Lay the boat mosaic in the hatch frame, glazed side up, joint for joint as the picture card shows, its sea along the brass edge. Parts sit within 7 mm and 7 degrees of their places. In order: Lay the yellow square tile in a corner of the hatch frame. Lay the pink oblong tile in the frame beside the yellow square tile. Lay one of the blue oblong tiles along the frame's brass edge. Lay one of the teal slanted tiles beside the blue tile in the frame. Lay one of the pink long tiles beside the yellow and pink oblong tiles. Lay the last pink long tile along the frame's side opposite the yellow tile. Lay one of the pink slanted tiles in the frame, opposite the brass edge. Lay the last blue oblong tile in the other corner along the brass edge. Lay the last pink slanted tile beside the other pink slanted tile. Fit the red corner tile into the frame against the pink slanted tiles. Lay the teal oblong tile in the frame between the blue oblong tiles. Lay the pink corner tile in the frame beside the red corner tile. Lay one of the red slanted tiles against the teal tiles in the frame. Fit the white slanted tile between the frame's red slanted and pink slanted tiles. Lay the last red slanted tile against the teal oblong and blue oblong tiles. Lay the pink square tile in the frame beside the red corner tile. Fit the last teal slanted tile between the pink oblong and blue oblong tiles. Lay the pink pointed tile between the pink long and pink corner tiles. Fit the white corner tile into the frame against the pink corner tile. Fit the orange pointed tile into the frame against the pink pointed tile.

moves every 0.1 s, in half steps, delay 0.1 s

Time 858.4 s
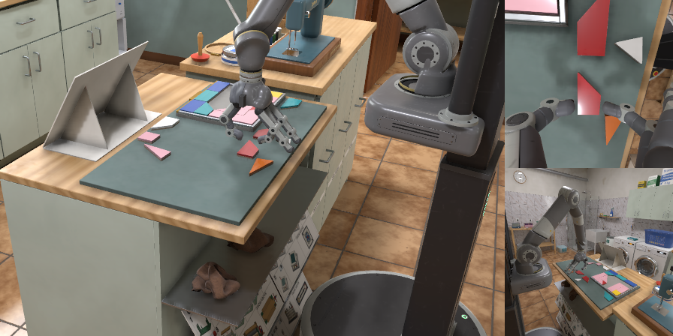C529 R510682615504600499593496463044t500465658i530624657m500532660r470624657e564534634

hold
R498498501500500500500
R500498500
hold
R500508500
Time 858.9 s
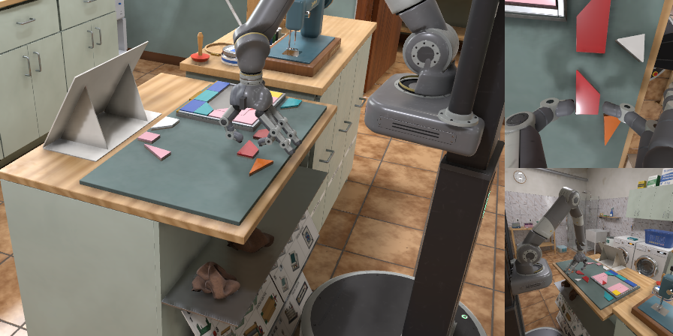C529 R510683615504600498593496464044t500465658i530624657m500532660r470624657e563534634

R500522500e485510492
R498526501e481512493
R500520500
R500510500
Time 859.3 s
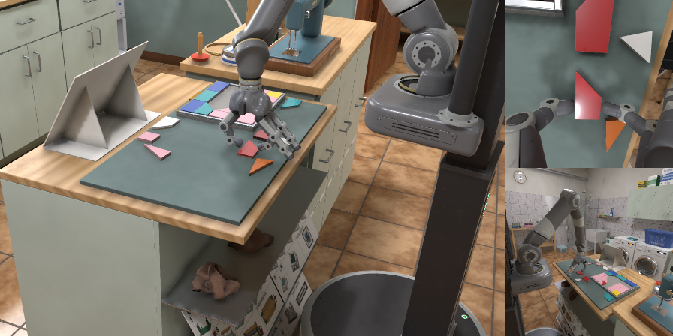C529 R510687615504600498593496464044t500465658i530624657m500532660r470624657e561536634

hold
hold
Rt500506500m500496500
Rm500490500
Rt500506500m500495500
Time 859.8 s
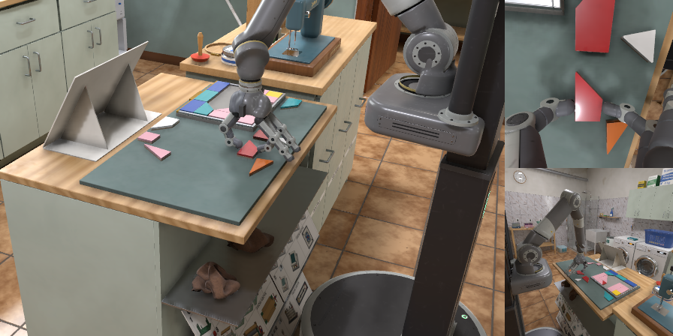C529 R510688615504600498593496464042t500466658i530624657m500532660r470624657e560537634

Rt500499500m500499500
Rt500502499i500497503m500497498r500497503
Ri500494505r500494505
Ri500493506m500496498r500493506
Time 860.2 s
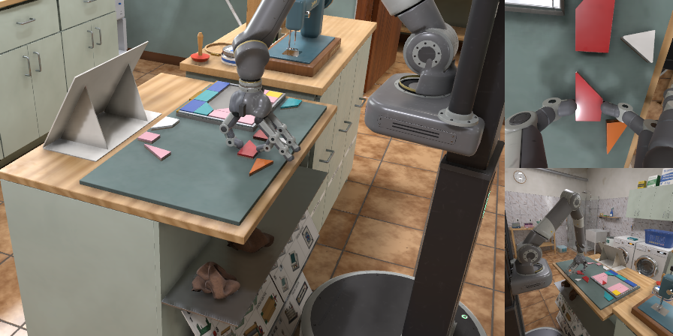C529 R510688615504600498593496464038t500468658i530624657m500530661r470624657e560537634

Ri500493506
Ri500493505r500495504
Rr500496503
Ri500498501
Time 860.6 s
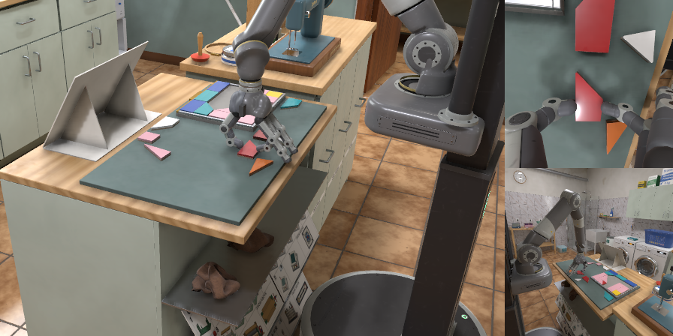C529 R510688615504600498593496464038t500468658i530616664m500530660r470617663e560537634

Ri500497502r500497502
R500498500
R500496500r500497502
hold
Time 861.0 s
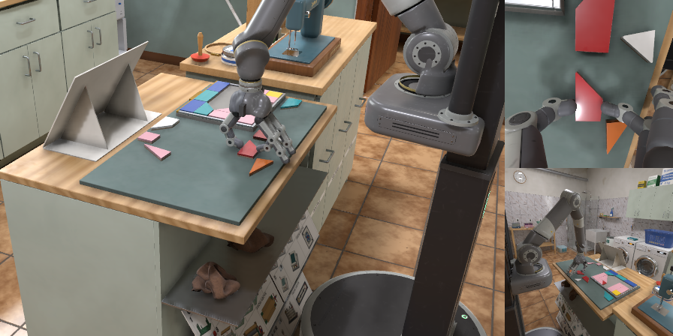C529 R510688615504600498593496464038t500468658i530611668m500530660r470613666e560537633

R500496500
R501490502500502500500r500498501
R498474510500512500500
R493460519500522500500
